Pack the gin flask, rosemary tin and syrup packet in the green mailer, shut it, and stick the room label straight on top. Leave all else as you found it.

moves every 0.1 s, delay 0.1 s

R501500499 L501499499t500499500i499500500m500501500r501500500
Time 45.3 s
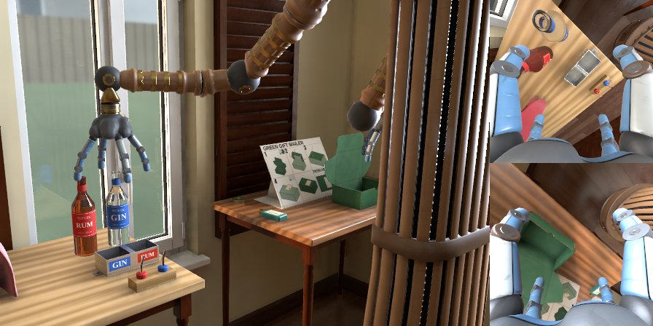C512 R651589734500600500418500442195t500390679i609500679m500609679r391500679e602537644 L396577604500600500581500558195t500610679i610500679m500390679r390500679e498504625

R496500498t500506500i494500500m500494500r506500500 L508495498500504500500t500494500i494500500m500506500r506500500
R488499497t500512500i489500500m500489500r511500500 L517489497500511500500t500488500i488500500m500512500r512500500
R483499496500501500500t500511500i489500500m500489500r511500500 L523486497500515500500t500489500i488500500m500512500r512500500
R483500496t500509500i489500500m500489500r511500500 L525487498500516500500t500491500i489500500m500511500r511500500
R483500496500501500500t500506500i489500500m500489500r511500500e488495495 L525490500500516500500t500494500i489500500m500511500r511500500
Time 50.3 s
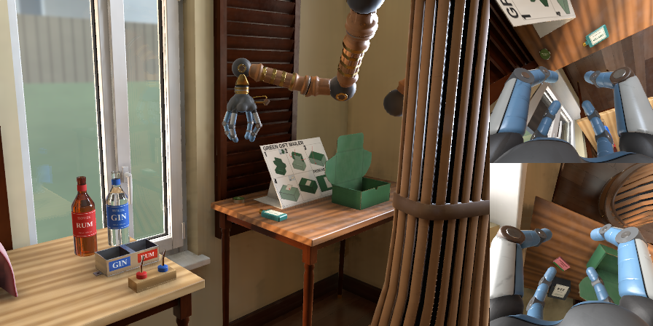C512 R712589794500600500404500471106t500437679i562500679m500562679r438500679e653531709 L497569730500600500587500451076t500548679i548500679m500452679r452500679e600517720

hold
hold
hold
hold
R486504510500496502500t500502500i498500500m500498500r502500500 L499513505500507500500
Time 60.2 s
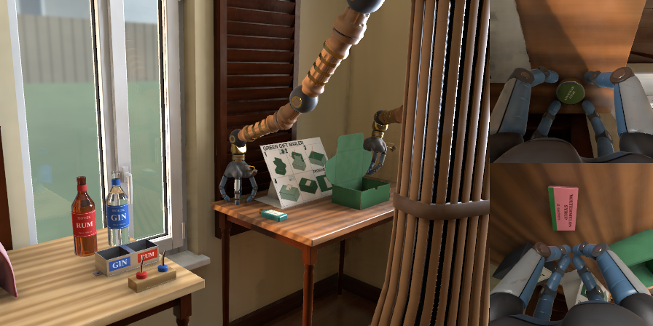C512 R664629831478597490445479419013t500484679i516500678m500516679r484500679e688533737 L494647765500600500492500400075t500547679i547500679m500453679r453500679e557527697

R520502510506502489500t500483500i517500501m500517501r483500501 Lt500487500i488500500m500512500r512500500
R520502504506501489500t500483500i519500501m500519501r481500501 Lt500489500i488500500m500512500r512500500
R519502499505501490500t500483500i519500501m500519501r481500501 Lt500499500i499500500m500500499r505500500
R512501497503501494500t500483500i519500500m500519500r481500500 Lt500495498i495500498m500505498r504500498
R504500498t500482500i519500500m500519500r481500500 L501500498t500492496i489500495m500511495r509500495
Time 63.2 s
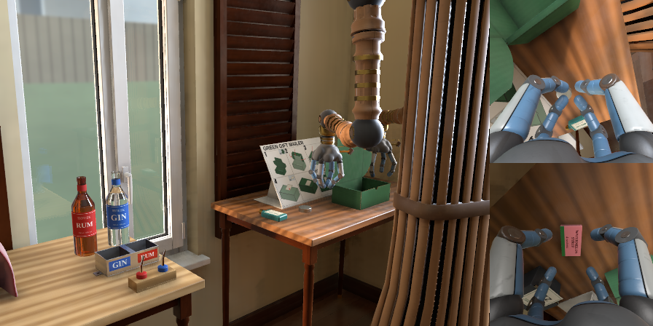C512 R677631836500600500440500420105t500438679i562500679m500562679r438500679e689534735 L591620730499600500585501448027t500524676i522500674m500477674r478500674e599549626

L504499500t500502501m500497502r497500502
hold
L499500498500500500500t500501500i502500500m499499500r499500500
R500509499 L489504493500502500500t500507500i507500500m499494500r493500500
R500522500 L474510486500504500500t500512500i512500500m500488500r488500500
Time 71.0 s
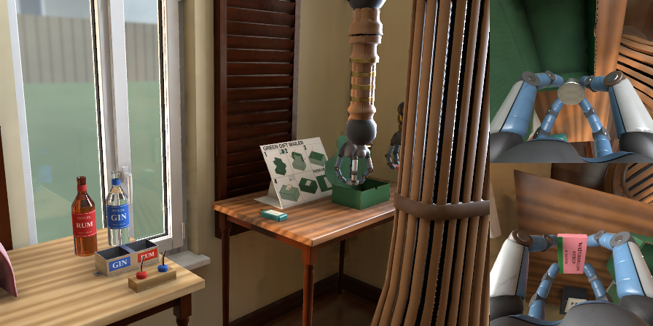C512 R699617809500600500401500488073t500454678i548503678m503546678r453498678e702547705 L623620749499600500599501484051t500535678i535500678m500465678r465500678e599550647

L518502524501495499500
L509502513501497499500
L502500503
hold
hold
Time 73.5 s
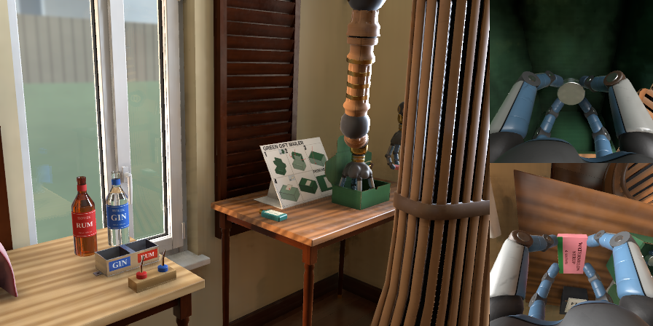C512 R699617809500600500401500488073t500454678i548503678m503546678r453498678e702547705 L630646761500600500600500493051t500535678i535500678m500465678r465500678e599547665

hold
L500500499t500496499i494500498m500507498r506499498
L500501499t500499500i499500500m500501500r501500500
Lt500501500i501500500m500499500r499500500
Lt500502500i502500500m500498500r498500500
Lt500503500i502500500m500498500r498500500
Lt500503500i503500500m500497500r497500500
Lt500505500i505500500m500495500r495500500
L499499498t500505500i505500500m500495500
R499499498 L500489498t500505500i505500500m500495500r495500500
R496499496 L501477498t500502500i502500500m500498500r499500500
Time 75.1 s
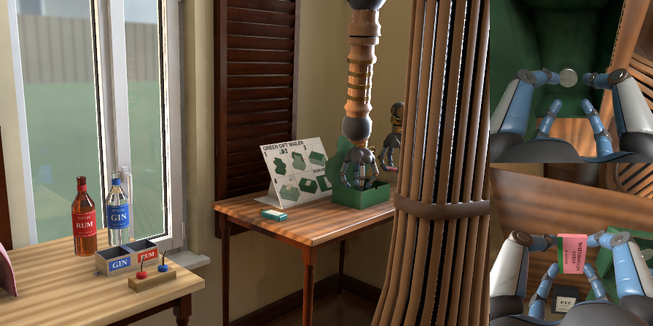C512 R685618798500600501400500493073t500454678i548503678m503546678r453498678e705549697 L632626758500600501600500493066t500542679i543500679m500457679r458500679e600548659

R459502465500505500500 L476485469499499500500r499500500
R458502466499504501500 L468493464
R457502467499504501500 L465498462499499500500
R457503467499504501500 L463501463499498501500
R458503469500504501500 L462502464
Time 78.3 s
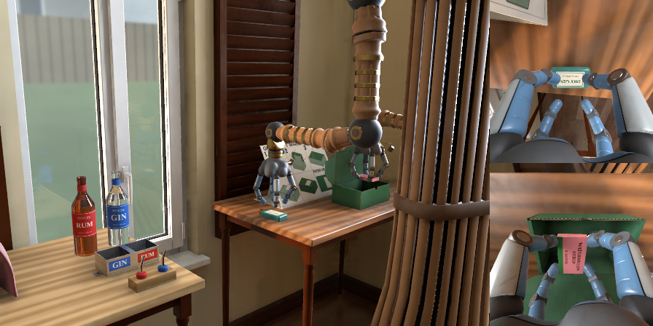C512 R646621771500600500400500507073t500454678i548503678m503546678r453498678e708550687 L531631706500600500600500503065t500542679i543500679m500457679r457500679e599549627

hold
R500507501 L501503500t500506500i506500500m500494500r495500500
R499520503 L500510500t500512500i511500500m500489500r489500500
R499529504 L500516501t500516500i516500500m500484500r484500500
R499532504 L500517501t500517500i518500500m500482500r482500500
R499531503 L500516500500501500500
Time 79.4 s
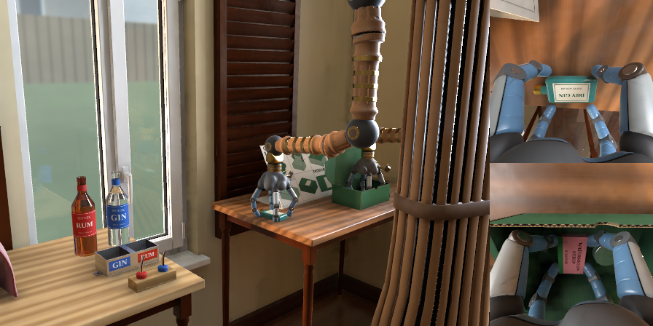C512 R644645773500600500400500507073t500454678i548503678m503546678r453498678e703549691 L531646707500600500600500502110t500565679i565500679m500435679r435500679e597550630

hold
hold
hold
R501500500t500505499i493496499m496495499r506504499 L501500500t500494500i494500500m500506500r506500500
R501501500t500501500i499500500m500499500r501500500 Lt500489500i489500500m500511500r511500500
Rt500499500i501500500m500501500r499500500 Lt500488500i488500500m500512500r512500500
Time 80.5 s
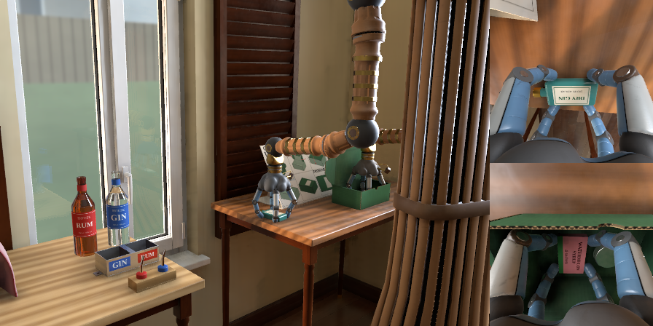C512 R644646774500600500400500507079t500451679i550504678m503549678r450497678e703549691 L531646707500600500600500502086t500555679i552501680m499449680r449500680e597550631

R501488499t500493500i507495501r497502501 L501484500t500488497i487498496m502512496r513502496
R502477498t500498500i502498501 L504472501500502500500
R503468496t500501500i498500500 L518472504500507500500m502512497r512504497
R505463495r500501500 L533479508500512500500r512505497
R508458493 L543484511500515500500
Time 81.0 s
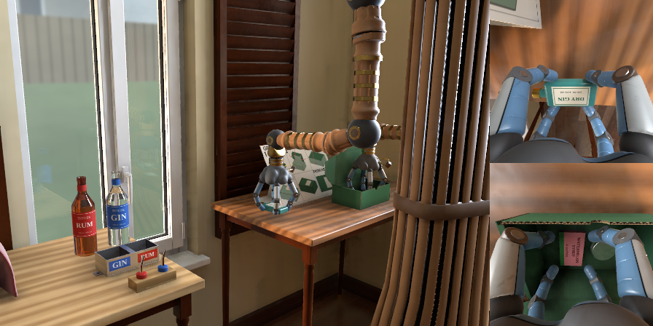C512 R645637773500600501400500507091t500444679i557500679m501554679r446500679e705550689 L534638708500600501600500497082t500551678i550501678m499449678r450498678e598549627

R513458492499502501500 L549487512500517500500
R518468499498506505500 L551488511500518499500e500497484
R523479507497510508500 L551487509499518499500
R524484512496512510500 L551487509500518500500i489497497m503512497r512506496
R524486514496513511500e510500499 L552487510500518499500
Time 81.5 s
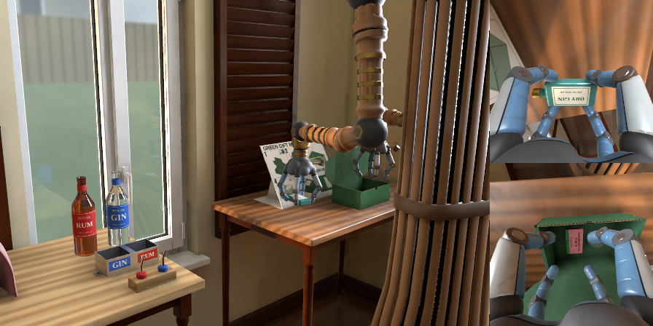C512 R652618772492600499402493516090t500445679i555500679m500554679r446500679e712550683 L560630713500600500594500466082t500551678i550501678m499449678r450499678e600548617

R523487516497513511500 L552488510500518499500
R521487516497513511500 L550487512500518499500
R521487517497514512500 L548488513500518499500r512507496
R520487517497513512500 L547489516500518499500
R520487518497513511500 L545490519500518499500
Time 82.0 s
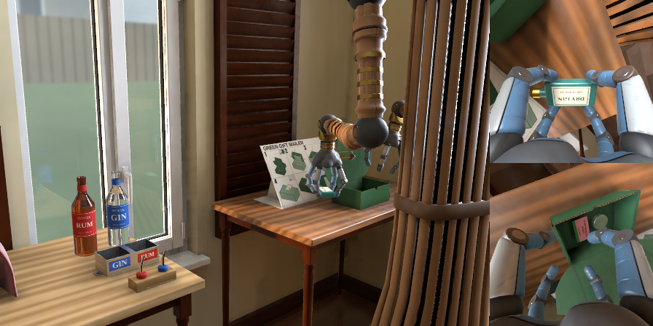C512 R664611780471596499413474541090t500445679i555500679m500554679r446500679e715550682 L588624719499600500576501435082t500551678i550501678m499450678r450499678e599547615

R519487518497513511500 L543491521500518499500m504511497r512508496
R519487518497513511500 L541493524500518499500
R519487518497513511500 L538494526500518499500
R518487517497513512500 L536495529500518499500
R518487517498513512500 L534496532500518500500
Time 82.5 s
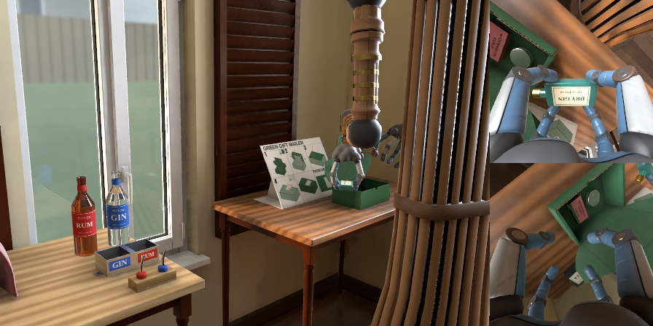C512 R674604791451587503433460562090t500445679i555500679m500554679r446500679e714550685 L612620731500600500549500413082t500551678i550501678m499450678r450499678e598549628

R518487517498514511500 L532497535500518500500
R518487517497514511500 L529498537501518499500
R519487517497513511500 L527500539501519499500i489496497m505511497r512509496
R517488515498512511500 L526501540500519499500
R509492509499507507500 L525502541500518499500
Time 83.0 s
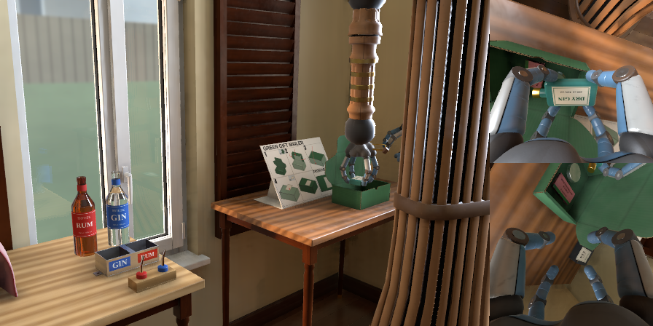C512 R684596801435575514461452578090t500445679i555500679m500554679r446500679e714550688 L630620751499600500516500401082t500551678i550501678m499450678r450500678e600550651

R503497502 L523502539501516499500
L513500523501510499500
L503498506
hold
L499498497
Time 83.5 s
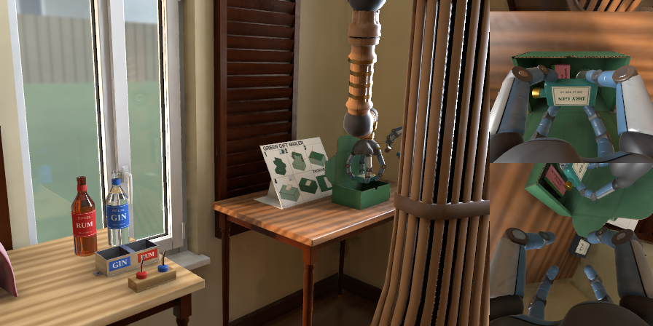C512 R687595804431571518469450581090t500445679i555500679m500554679r446500679e713550689 L640621766500600499492499400082t500551678i550501678m499450678r450500678e603546669

hold
L500499499501500500500
hold
R498499499 L499499499
hold
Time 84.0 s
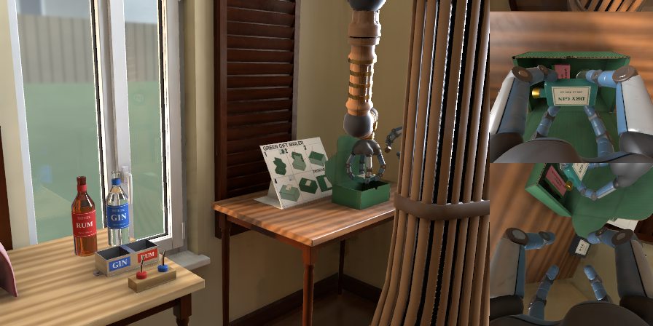C512 R687595804432571518469450581090t500445679i555500679m500554679r446500679e713550689 L640621766500600500492500400082t500551678i550501678m499450678r450500678e603546668

R499499498
Li489495497m506511497
hold
Rt500505500i494500500m500494500r506500500 L499507500
Rt500511500i488500500m500489500r511500500 L497523502
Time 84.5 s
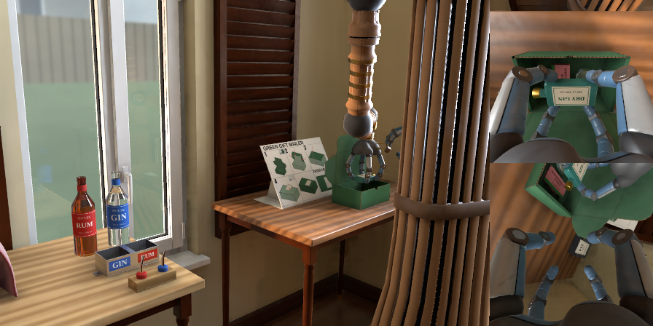C512 R686595804432571518469450581090t500445679i555500679m500554679r446500679e713550689 L640621766500600500492500400082t500551678i550501678m499450678r450500678e603546668

Rt500512500i487500500m500488500r512500500 L495533503
Rt500512500i487500500m500488500r512500500 L495534503
Rt500512500i487500500m500488500r512500500 L496529502
Rt500512500i487500500m500488500r512500500 L497523500
Rt500512500i487500500m500487500r513500500 L499513499
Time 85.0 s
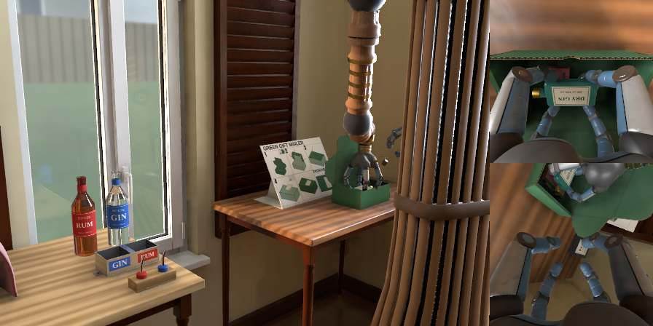C512 R686595804432571518469450581058t500462679i538500679m500539679r461500679e713550689 L639637768500600499492499400082t500551678i550501678m499450678r450500678e603545672

Rt500512500i487500500m500487500r513500500 L500504499
Rt500512500i486500500m500487500r513500500
Rt500507500i497500499m500493499r507500499 Lm507511497
Rt500504498i492500496m500493497r507500497
Rt500502500i496500499m500497499r503500499 L499499499
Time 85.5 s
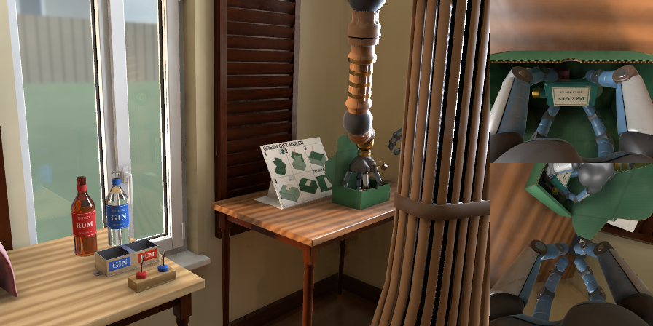C512 R686595804432571518469450581023t500480679i521500680m500522679r478500680e713550689 L639641768500600500492500400082t500551678i550501678m499450678r450500678e604545673

Rt500502499i497500499m500498499r502500499
R499498498t500505498i494500497m500494497r507500497 L498499498
Rt500509496i489500494m500488494r512500494
Rt500508496i488500494m500488494r513500494
Ri492500496r508500496
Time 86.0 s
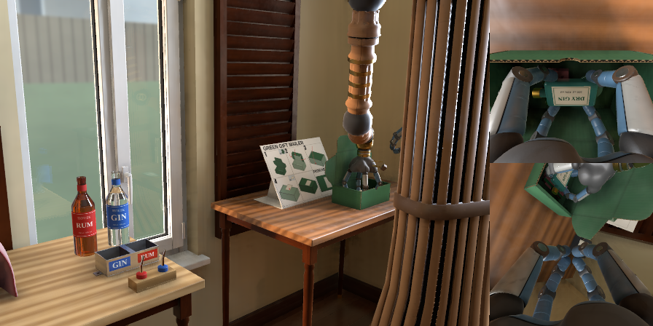C512 R686594804432571518469450581009t500485676i513500675m500514675r487500675e714550689 L638641768500600500492500400082t500551678i550501678m499450678r450500678e603545672

Rt500496503i505500504m500504504r495500504
Rt500497502i504500502m500504502r496500502 L499499499t500492498i492496498m504508498r509504498
Rt500495502i506500503m500506503r494500503 L499500499t500497499i497499499m502503499r503502499
Rt500502499i498500499m500498499r502500499 Lt500501500i501500500m500499500r499500500
Rt500500501i502500502m500501502r498500502 Lt500502500i501500500m500499500r499501500
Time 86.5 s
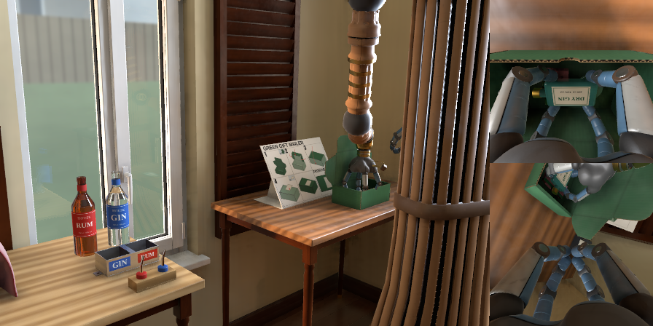C512 R686594804432571518469450581012t500484678i515500677m500516677r485500677e713550689 L638641768500600500492500400083t500551678i550501678m499449678r450499678e603545672

Rt500501500i499500500m500499500r501500500 Lt500502500i502499500m500498500r498501500
Rt500504498i494500497m500494497r506500497 Lt500502500i503499500m501498500r498501500
Rt500499501i501500501m500500501r499500501 Lt500505500i505499500m501495500r495501500
Lt500505500i505499500m501495500r494502500
L500498499t500503500r496501500
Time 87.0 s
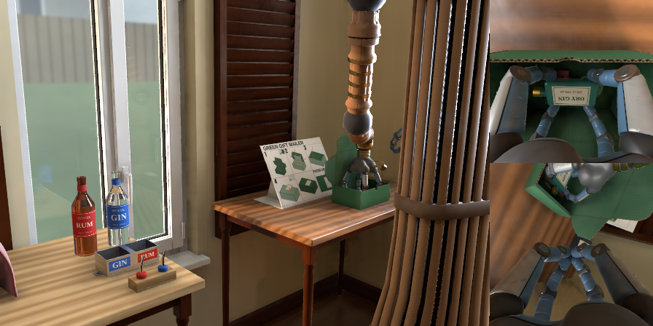C512 R686594804432571518469450581007t500486677i513500677m500513677r488500676e714550689 L638641768500600500492500400090t500555679i554501678m499446678r446499678e603545673

L500490498
L501479497
L504467494i501499501m501499501
L505460490
L501460484501499498500
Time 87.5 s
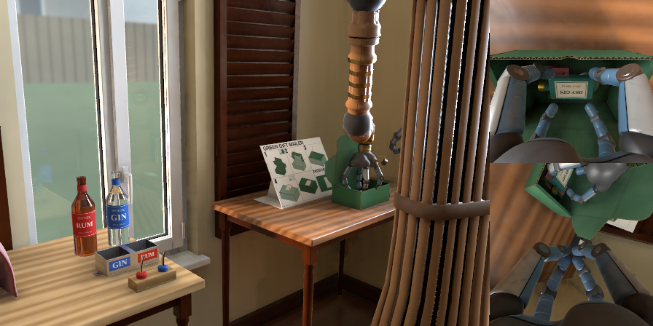C512 R686594804432571518469450581012t500484679i516500679m500516679r484500679e713550689 L639633767500600501492501400097t500558679i558500678m499442678r442500678e603546670

L494463478504498496500
L483469471507497494500
L474474466509497492500
L469476464509496491500
L468476465510496491500
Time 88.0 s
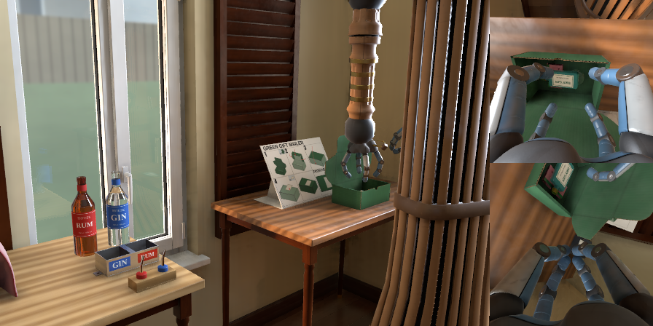C512 R686594804431571518469450581012t500484679i516500679m500516679r484500679e713550689 L633614755509599511497511401098t500558679i558500679m500441679r442500678e599550647

L467476468510496492500
L465476471510495492500e498493446
L463477474510495491500e499491451
L459478476511496491500
L456481480511496491500
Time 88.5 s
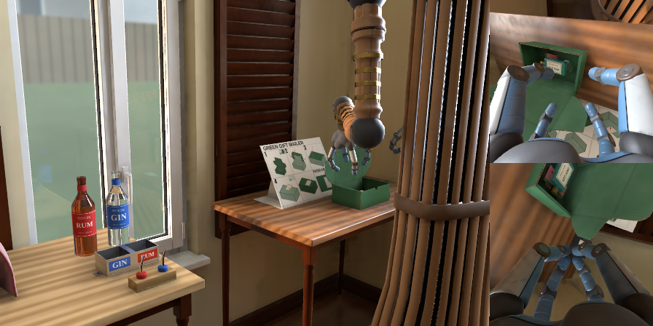C512 R686594804431571518469450581012t500484679i516500679m500516679r484500679e713550689 L614600740524592530509529405098t500558679i558500679m500441679r442500678e597547615

L454484485511496491500
L451489490511496490500
L449496495511495490500
L449504500511495491500
L454508502510496493500
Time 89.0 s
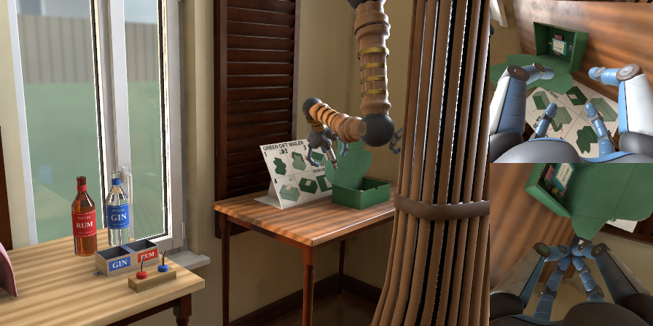C512 R686594804432571518469450581012t500484679i516500679m500516679r484500679e713550689 L589592735537578550523544413098t500558679i558500679m500441679r442500678e600543603

L472506502506497496500
L490502500
hold
hold
hold
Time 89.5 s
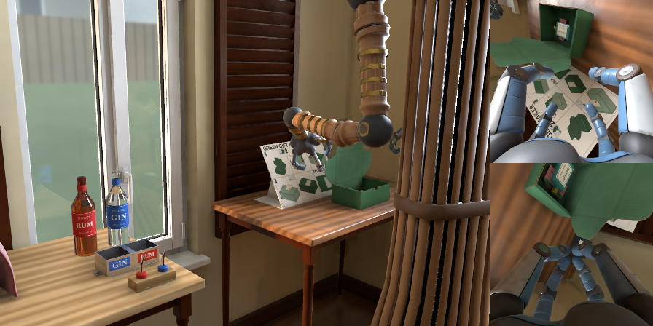C512 R686594804432571518469450581012t500484679i516500679m500516679r484500679e713550689 L576594737541571558530550418098t500558679i558500679m500441679r442500678e600544606

hold
L501500499
L502500499
hold
hold
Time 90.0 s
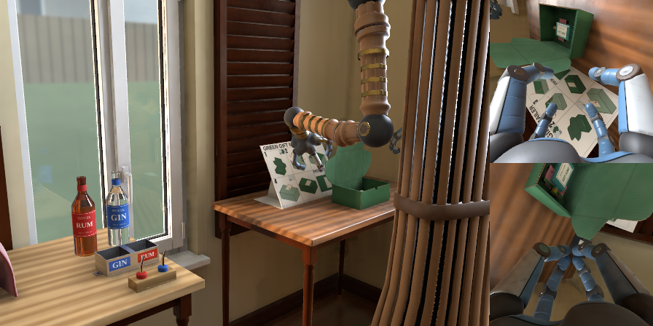C512 R686594804432571518469450581012t500484679i516500679m500516679r484500679e713550689 L577594737540571558530550418098t500558679i558500679m500441679r442500678e600544605

hold
B498498502
B493493507
R501499498 B485485514
B477476521
B470469528
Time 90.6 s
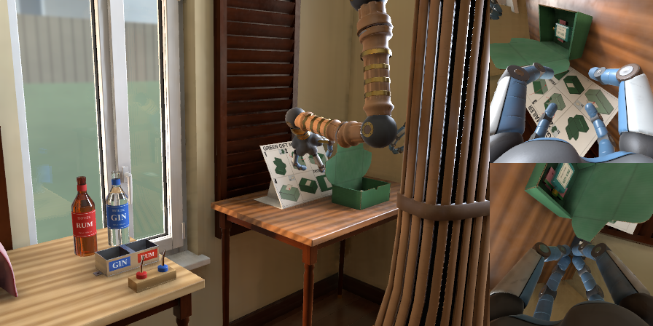C512 R686594803432571516467450580012t500484679i516500679m500516679r484500679e717550688 L578595733539571559532549419098t500558679i558500679m500441679r442500678e605544602

B465463533
B460458537
B457454541
B456453543
B457453542
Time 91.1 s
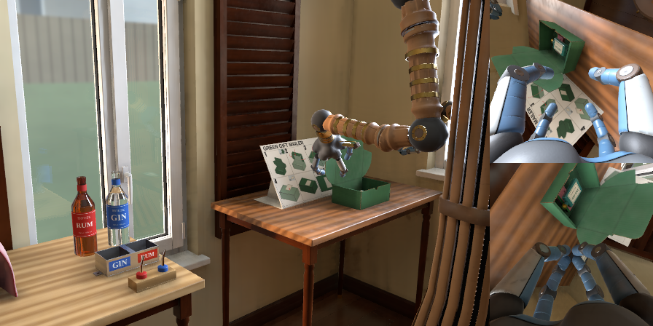C512 R693594793430571507457450575012t500484679i516500679m500516679r484500679e737550684 L595594710531571563542550424098t500558679i558500679m500441679r442500678e638544584

B458454541
B460457539
B463461535
B468467530
B475474524
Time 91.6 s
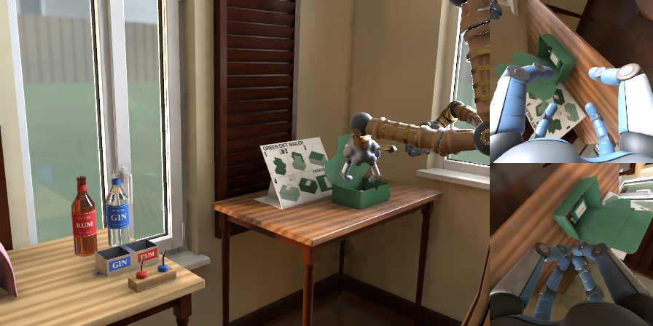C512 R701594785429571496446450568012t500484679i516500679m500516679r484500679e761550684 L617594688521571567553550431098t500558679i558500679m500441679r442500678e678544571

B482481518
B490489510
hold
hold
hold
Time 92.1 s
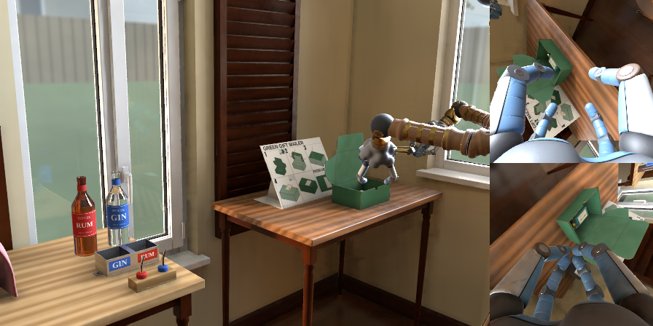C512 R704594782430571492443450565012t500484679i516500679m500516679r484500679e770550685 L626594681517571569557550434098t500558679i558500679m500441679r442500678e694544567

hold
hold
hold
hold
hold
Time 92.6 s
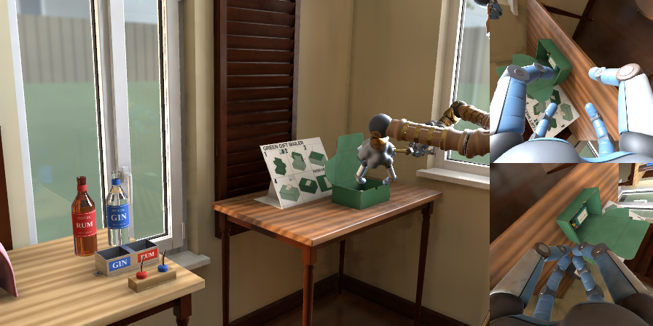C512 R704594782430571492443450565012t500484679i516500679m500516679r484500679e770550685 L625594681517571568557550434098t500558679i558500679m500441679r442500678e693544567

hold
hold
R501501499 L500501499
R501506499e500507500 L501506499e500507500
R501514499e500516500 L501514499e500516500
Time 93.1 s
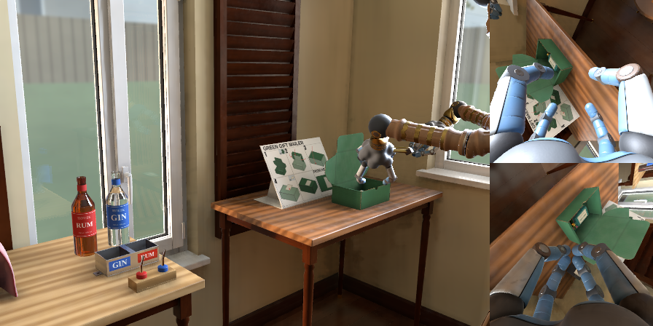C512 R703595783430571492443450565012t500484679i516500679m500516679r484500679e770550685 L625595681517571568557550434098t500558679i558500679m500441679r442500678e693544567

R500521499e499521500 L501521499e500521500
R501524499e499521500 L500524499e500521501
R501523499e500520500 L500524499e500521501
R500519499e500520500 L501520499e500520500
R500511499e499519501 L501512499e500519500
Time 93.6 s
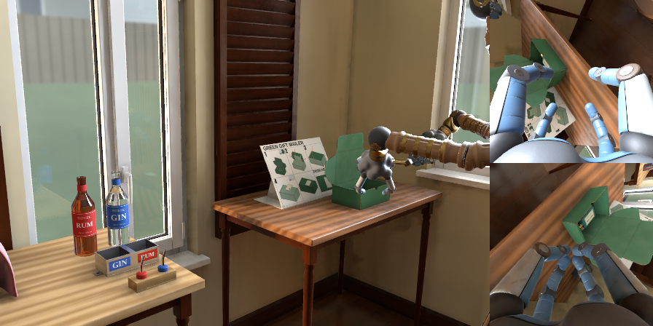C512 R704606783430571492443450565012t500484679i516500679m500516679r484500679e770560685 L625606681517571568557550434098t500558679i558500679m500441679r442500678e693555567

hold
hold
hold
hold
hold
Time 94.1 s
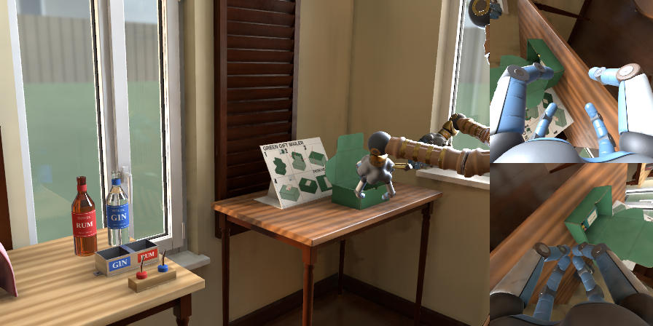C512 R704609782430571492443450565012t500484679i516500679m500516679r484500679e770565685 L625609681517571568557550434098t500558679i558500679m500441679r442500678e694559567

R485499513 L488499518t500496501i495500500m500505500r504500501
R469498527 L476498537t500491501i489500500m500511500r509500501
R461497534 L470498545t500488500i487500500m500513500r511500500
R462498534500501499500 L470498545t500487500i487500500m500513500r513500500
R464497532 L472497543t500487500i487500500m500513500r513500500
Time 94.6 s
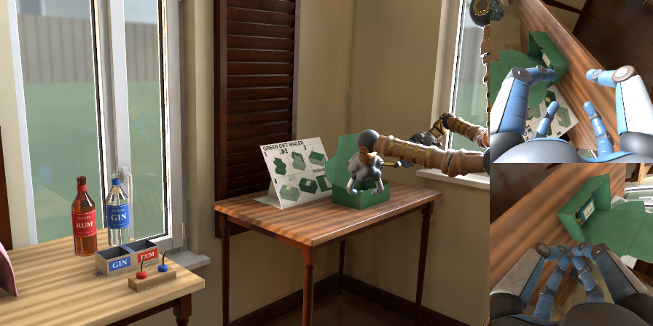C512 R693609792429570492443450565013t500484679i516500679m500516679r484500679e759563696 L617609694518571569557550434081t500550679i550500679m500450679r449500679e685563580

R466495530501501500500 L473496541500500501500t500487500i487500500m500513500r512500500
R467495528 L473496541t500487500i487500500m500513500r513500500
R468496527 L473496542t500487499i487500499m500513499r513500499
R472497524 L472497542t500487499i487500499m500514499r513500499
R478497519 L472498542t500487500i487500500m500513500r513500500
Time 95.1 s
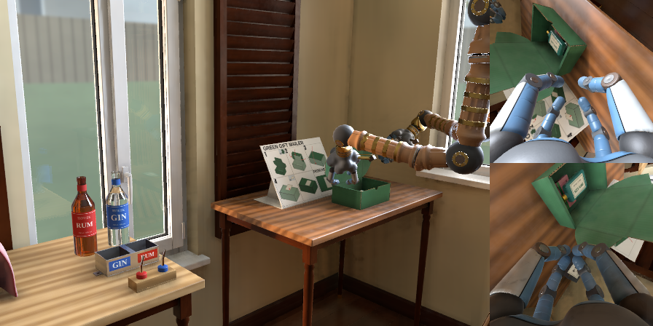C512 R674607811429570492443450565013t500484679i516500679m500516679r484500679e743556714 L602608719518571568556550434042t500530679i531500679m500469679r468500679e670564605

R488497510 L473497541t500493500i489500500m500511500r512500500
L475496538500500501500t500495500i494500500m500506500r505500500
L478496532t500499500i498500499m500502499r503500499
R501499498 L483497525t500496498i495500497m500505497r505500497
L491498513t500499500i499500500m500502500r502500500
